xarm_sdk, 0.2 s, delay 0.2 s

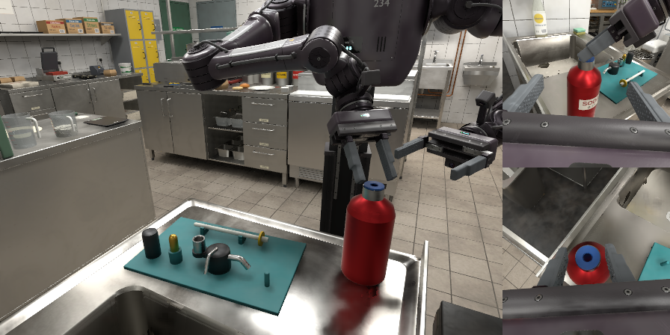R 501 18 1074, 63 29 -72, 41 -91 0, 49. L 422 120 1074, 63 -76 -17, -77 -64 1, 110. Base. Camera 1043 -62 1299, -89 -24 -38, -25 97 -3
right.set_servo_cartesian([501.0, 18.5, 1073.6, 179.8, -43.9, 24.5])
right.set_gripper_position(375)
left.set_servo_cartesian([421.8, 119.5, 1074.4, 178.1, -80.3, -48.2])
left.set_gripper_position(850)
base.move(0.0, 0.0, 0.0)

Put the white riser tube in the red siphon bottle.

right.set_servo_cartesian([467.0, -30.7, 1094.4, 169.6, -36.8, 41.1])
left.set_servo_cartesian([421.5, 119.4, 1074.5, 178.2, -80.3, -48.3])
base.move(-0.1, 0.0, 0.0)
